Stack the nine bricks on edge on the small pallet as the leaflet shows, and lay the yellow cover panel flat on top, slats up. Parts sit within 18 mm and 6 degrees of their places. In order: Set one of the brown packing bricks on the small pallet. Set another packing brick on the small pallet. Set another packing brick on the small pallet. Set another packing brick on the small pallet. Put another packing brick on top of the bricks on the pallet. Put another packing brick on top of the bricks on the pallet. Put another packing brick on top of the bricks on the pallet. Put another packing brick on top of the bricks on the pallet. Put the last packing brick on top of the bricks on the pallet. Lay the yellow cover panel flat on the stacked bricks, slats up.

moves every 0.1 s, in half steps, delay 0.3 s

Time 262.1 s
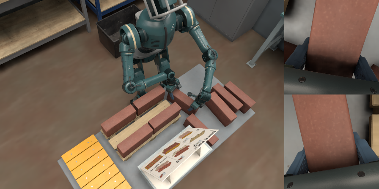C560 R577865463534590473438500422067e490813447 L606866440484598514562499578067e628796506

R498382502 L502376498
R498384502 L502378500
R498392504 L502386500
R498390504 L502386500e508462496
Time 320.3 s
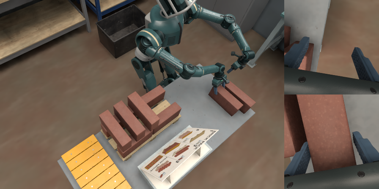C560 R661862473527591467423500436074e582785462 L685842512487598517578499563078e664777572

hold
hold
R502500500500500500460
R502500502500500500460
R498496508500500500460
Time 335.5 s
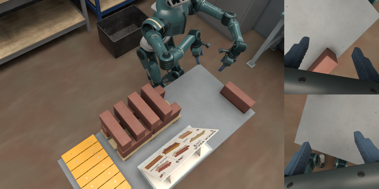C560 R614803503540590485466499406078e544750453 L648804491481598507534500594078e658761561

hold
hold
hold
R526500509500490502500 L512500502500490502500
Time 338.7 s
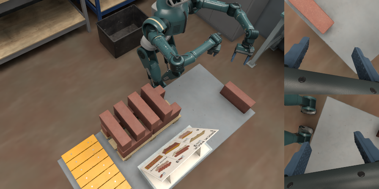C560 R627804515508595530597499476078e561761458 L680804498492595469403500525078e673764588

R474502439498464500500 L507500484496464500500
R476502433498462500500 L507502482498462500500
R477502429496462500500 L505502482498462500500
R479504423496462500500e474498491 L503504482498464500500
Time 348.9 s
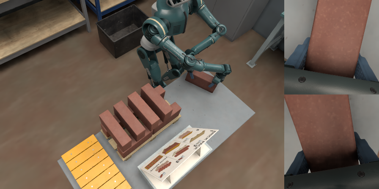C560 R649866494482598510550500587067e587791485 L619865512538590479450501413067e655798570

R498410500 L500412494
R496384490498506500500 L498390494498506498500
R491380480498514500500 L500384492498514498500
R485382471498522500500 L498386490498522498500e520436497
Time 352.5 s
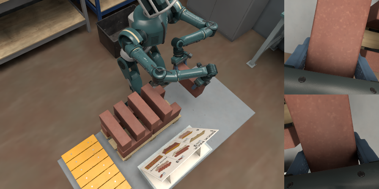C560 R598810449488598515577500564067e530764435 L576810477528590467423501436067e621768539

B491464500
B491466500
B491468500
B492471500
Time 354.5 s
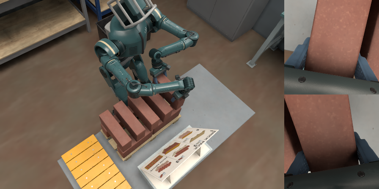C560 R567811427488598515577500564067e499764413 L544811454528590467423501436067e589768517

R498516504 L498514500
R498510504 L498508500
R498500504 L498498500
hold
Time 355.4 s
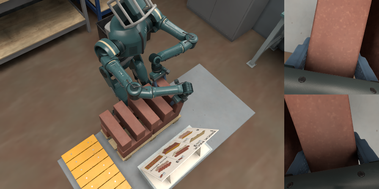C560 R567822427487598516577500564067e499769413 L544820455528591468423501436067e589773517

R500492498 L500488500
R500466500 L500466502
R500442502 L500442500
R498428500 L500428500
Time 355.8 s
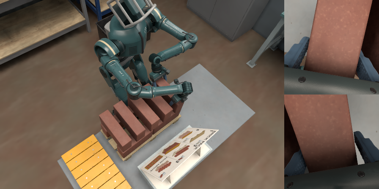C560 R567822427487598516577499564078e499770413 L544821454528590467423500436078e589774518

R498430500e500478502 L500430500e498450498
R500442500e504470504 L500442500e496440500
R500464500 L500462500500500498500e496452500
Le500476502
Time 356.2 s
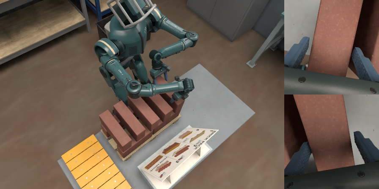C560 R567812427487598516577499564078e499765413 L544811454528590467423500436078e589769517

R500498500 L500496500
hold
hold
L500500500
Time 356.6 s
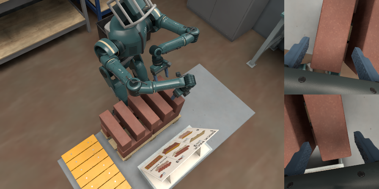C560 R567804427487598516577500564078e499761414 L544802455528590467423501436078e589760517

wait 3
B499499498
R502500502 B495496494
B490490486
R498498500 B484485479
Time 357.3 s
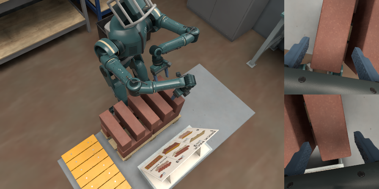C560 R567804427487598516577500564078e500761414 L544802454528590467423501436078e589760517

B479480471
B474476465
B470472460
B467469456
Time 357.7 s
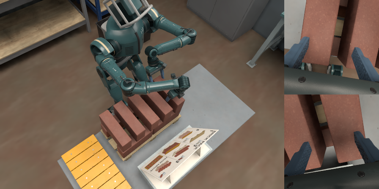C560 R556804423488598517580500560078e491761413 L534802451527590466420501440078e584760513

B464466452
B462465449
B460464448
B460464447
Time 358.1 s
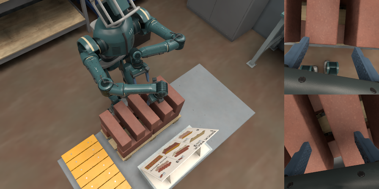C560 R525804414490598518587500550078e461761412 L507802445522590463414501450078e565760501

B461464448
B463466450
B465468453
B468470456
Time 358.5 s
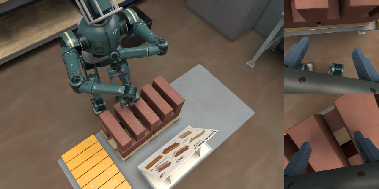C560 R485804409493598519593499536078e422761416 L472802441517590460407501463078e538760488

B471473461
B476477467
B481482474
B486487481
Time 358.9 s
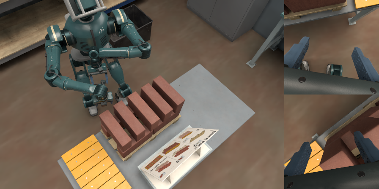C560 R449804409496598520597499523078e387761425 L441802443511590458403501476078e511759480

B491492488
hold
hold
hold
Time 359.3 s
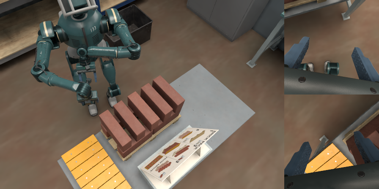C560 R431804411497598520599499517078e367761432 L425802446508590457401501483078e496759477

hold
hold
R490500496510504492500 L492504498510508504500
R480502491523510483500 L484510493522518509500
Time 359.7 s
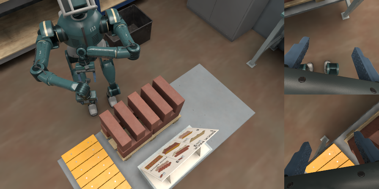C560 R430804411497598521599500516078e365761433 L424802446508590457401501484078e494759477

R474502489537518471500 L478512493533530517500
R476500491545526464500 L476512497541538526500
R474498489549530462500 L476510497541542534500
R469498485551532464500 L474508497539540539500
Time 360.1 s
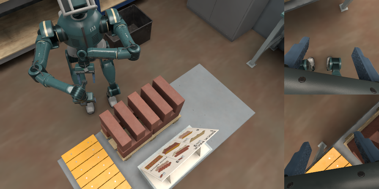C560 R427804410510593534599486508078e360764433 L421804445498595470400496495078e495763477

R465496481551532466500 L474508493536538545500
R465494479551534470460 L476510491532534551460
R465494477553536472460 L476510487528530555460
R465496475553536472460 L477508485524524559460
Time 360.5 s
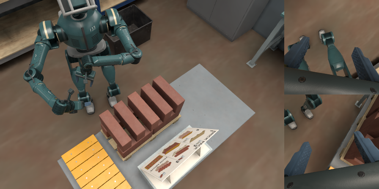C560 R421803407539573556592465481078e352772433 L417806444471596499405472516078e497771478

R463496473553538474461 L475506483520516563460
R463494471553538476500 L477504481516508567468
R463494469555538478500 L481504479512500566500
R461496467555538480500 L487504476508490566500
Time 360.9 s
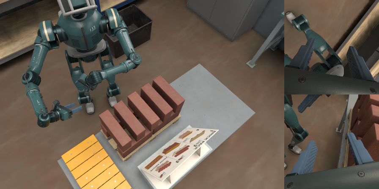C560 R414802402567538563574461445051e345782434 L412808442438574526430433524054e496785480

R461498465555538482500 L491504472506480564500
R461498465555538482500 L495504470504470560500
R461500463557538484500 L495506468504460554500
R459502460559538484500 L497508466504450546500
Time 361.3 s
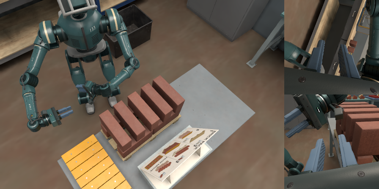C560 R404802394589500546546484412025e334794440 L408809436408530526474405516026e492806488

R458504458559536484500 L501506466505442536500
R458506456559536486500 L505506468507438524500
R458508456559536486500e444516542 L507510470510434510500
R460512454559536486500 L509512472514436501500e526524559
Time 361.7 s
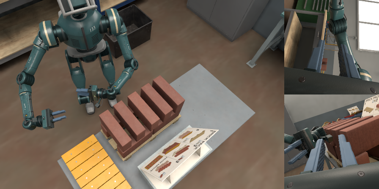C560 R397802387596478519523514404025e325800446 L407810430400499499501401510026e491819498

R460516454559534486500 L509512476514448495500
R460516454561532486500 L509512480512462492500
R462522453561532486500
R466526451561532486500 L502502496502494498500
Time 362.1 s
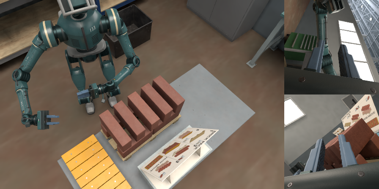C560 R388804378593468483502552415025e314804455 L408812424411495455503400504026e494829512

R468528451561530486500 L500500500502498500500
R468528453563528486500 L500500500
R477530459563528484500
R489530468559528484500
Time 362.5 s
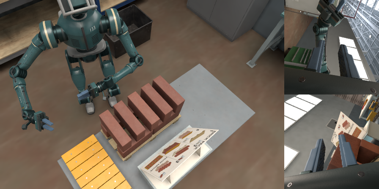C560 R380809368582474449493584446025e307805462 L409814422417500444500400500026e500825512

R497528474548524488500
R499524476536516491500
R501516484520508495500
R500506494
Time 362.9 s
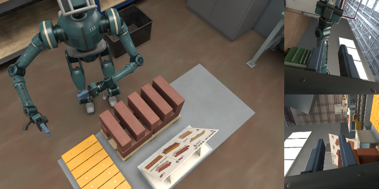C560 R376815360566495425498600491025e304805465 L409814422417500444500400500026e501825512

hold
hold
hold
hold
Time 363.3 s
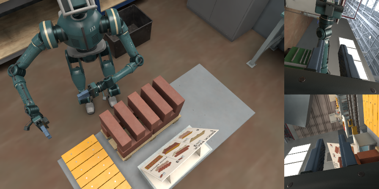C560 R376817358563500422500600500025e305804464 L409814422417500444500400500026e501825512

L502500500
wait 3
R500502500 L500504500
R500510500e500510500 L500512500e500512500
R500522500e500522500 L500522500e500522500
R500532500e498534500 L500532500e500534498
R500540500e500540500 L500540500e500542500
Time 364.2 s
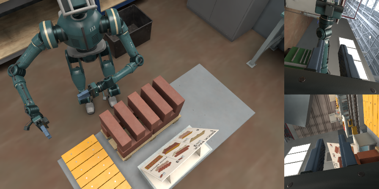C560 R376818358563500423500600500025e304804464 L409814422417500444500400500026e501825512

R500552500e502548500 L500552500e496548504
R500554500e504548500 L500554500e494548504
R500548500e502546500 L500548500e496546502
R500542500e500542500 L500542500e500544500
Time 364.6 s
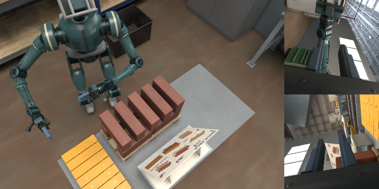C560 R376824358563500423500600500025e304811464 L409820423417500444500400500026e500831512

R500542500e500542500 L500542500e500542498
R500542500e500542500 L500544500e500542500
R500540500e500542500 L500542500e500542500
R500542500e500542500 L500542500e500542500
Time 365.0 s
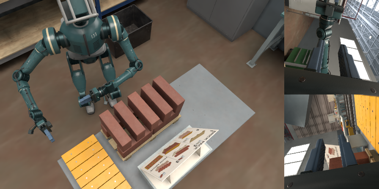C560 R376836358563500423500600500025e305823464 L409832422417500444500400500026e500843513

R500544500e500544500 L500542500e500542500
R500542500e500542500 L500540500e500542498
R500540500e500542500 L500540500e500542498
R500540500e500542500 L500540500e500542498
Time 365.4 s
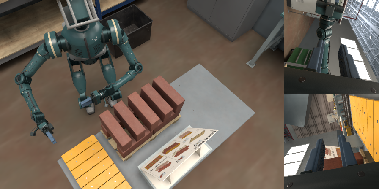C560 R376844358563500423500600500025e305832464 L409841422417500444500400500026e500852513

R500544500e500544500 L500544500e500544500
R500546500e500544500 L500546500e500544500
R500544500e500542500 L500544500e500542500
R500540500e500540500 L500540500e500540500
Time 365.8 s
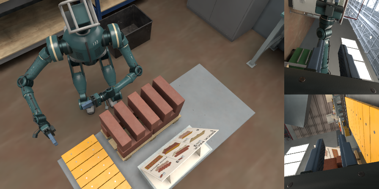C560 R376852358563500423500600500025e305838464 L409849422417500444500400500026e500859513

R500538500e500540500 L500538500e500540498
R500536500e498540500 L500536500e504538496
R500528500e496536498 L500530500e508532492
R500516500e498522498 L500518500e506520494
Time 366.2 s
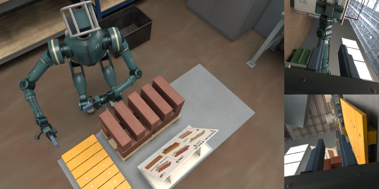C560 R376861358563500423500600500025e305847464 L409858422417500444500400500026e500868513

Re500510500
R500502500
hold
hold
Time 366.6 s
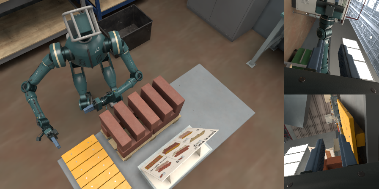C560 R376867358563500423500600500025e304854464 L409864422417500444500400500026e501875512

hold
R509522486
R517542473
R523550465
